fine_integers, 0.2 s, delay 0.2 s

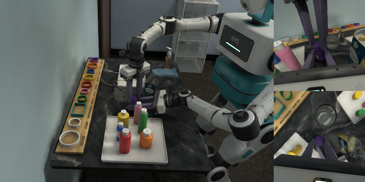R 575 -47 77, 0 0 -100, -92 -38 0, 41. L 582 -50 29, 83 -44 -34, -47 -88 -1, 37. Base. Camera 848 784 710, -27 -78 -56, -96 28 7
57534,-4671,7691,-26103,17460,-2,4086,58152,-4999,2885,23028,-5765,16114,3745,0,0,0

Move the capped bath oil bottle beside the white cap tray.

57592,-4723,7744,-28285,13646,8,2186,58160,-5006,2882,23030,-5769,16116,2769,-25,-2,4
